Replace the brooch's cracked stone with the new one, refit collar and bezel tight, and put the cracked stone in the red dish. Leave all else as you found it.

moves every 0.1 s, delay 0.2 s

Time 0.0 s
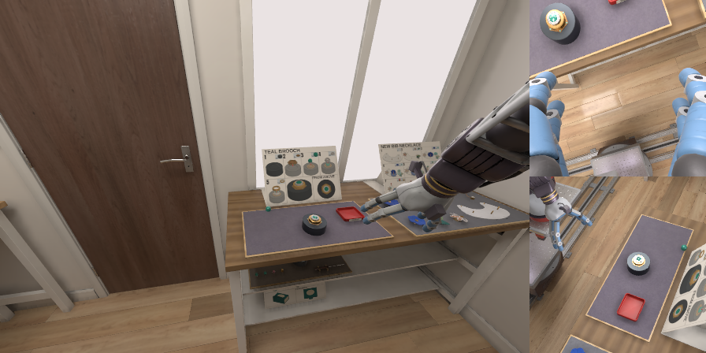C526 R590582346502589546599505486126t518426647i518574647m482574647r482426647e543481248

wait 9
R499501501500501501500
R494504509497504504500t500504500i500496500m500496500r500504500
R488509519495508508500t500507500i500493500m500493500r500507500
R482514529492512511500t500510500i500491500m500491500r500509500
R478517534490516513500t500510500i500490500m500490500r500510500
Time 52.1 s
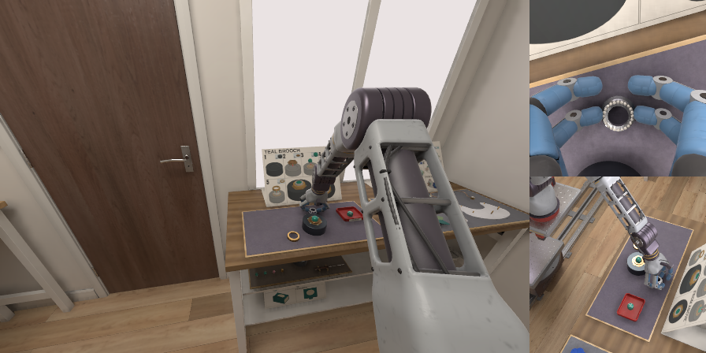C526 R560633432503591542600500493022t518479629i518516629m482524631r482476631e552517332

R499461492r500509496
R497459483m500491496
R493468468
R490484457500499499500
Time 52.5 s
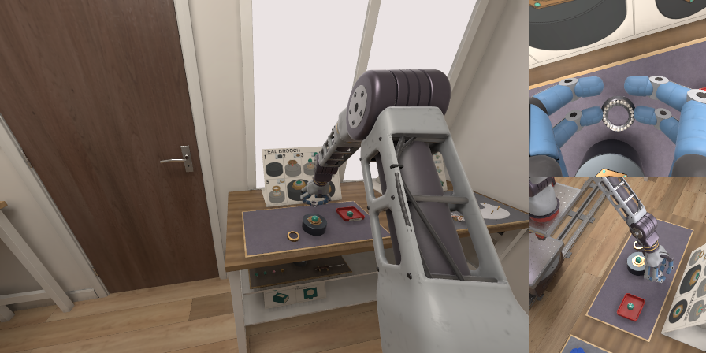C526 R559620429503591542600500493019t518480629i518514628m482524631r482476631e552512327

R490495452
R490499455499499500500
R493506466
R495510478
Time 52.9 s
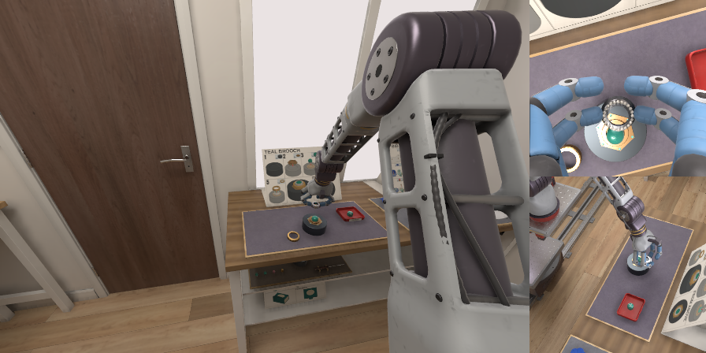C526 R556614413503590543600500494019t518480629i518514628m482524631r482476631e550500313

R498509490500499500500
hold
R500501500
hold
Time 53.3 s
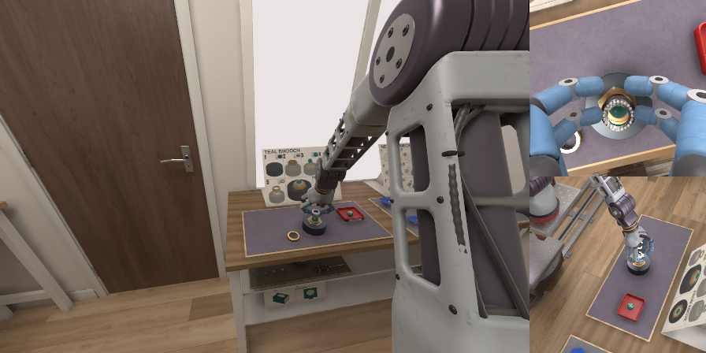C526 R554617404502591542600500495019t518480629i518514628m482524631r482476631e549497308

R500502500
R500507500
R500513500
R500514500
R500512500
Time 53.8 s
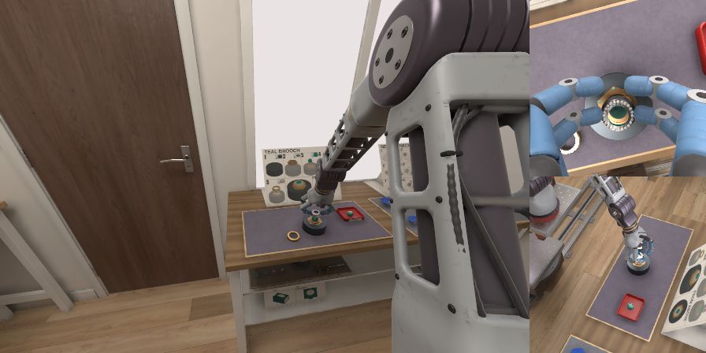C526 R554618405502591542600500495019t518480629i518514628m482524631r482476631e549497309

R500509500
R500507500i500501500
R500503500t500497500i500505501m500495497r500505497
Rt500492501i500512502m500502499r500498499
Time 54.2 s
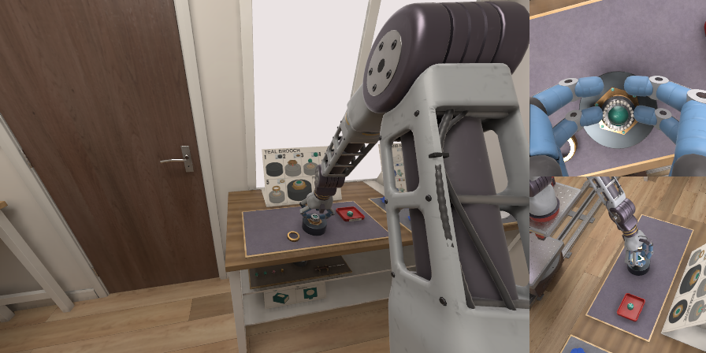C526 R554623404502591542600500495019t518480629i518514628m482524631r482476631e549499312

Rt500489503i500516503m500507500r500493500
Ri500513502m500508500r500492500
Rt500496501
hold
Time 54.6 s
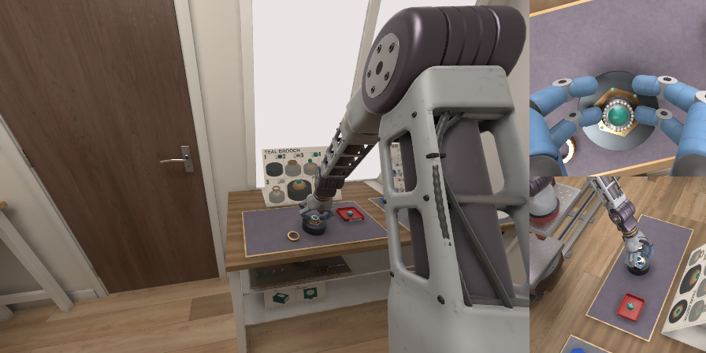C526 R554624404502591542600500495031t518474630i518521629m482525630r482475630e549499312

Rm500501500
Rt500500499
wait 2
R500497500
R500492500
R498485498
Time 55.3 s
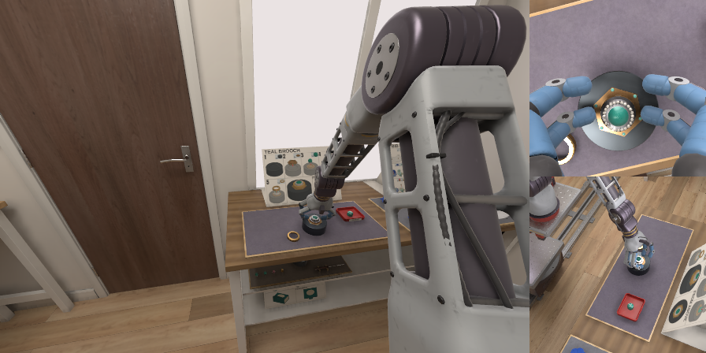C526 R554624404502591542600500495048t518468630i518532631m482532630r482468630e549499312

R495481496499497499500
R492484494496485494500
R490491493493471489500
R488497491492462487500
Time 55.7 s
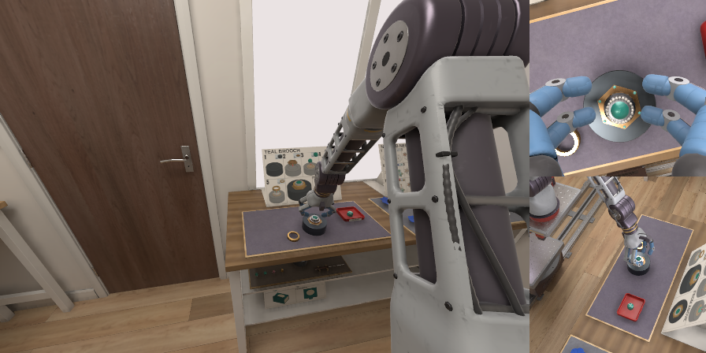C526 R553619404502591542600499496048t518468630i518532631m482532630r482468630e549497308

R486499489491460487500
R484499488491459487500
R484500488491458488500
R484500488492458490500
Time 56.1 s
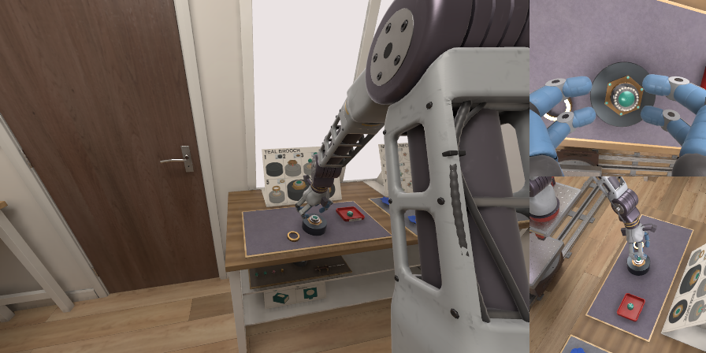C526 R548616400500594533589485543048t518468630i518532631m482532630r482468630e547496307

R484500488492457491500
R484499488492457492500
R484500488492457493500
R484501489492457494500
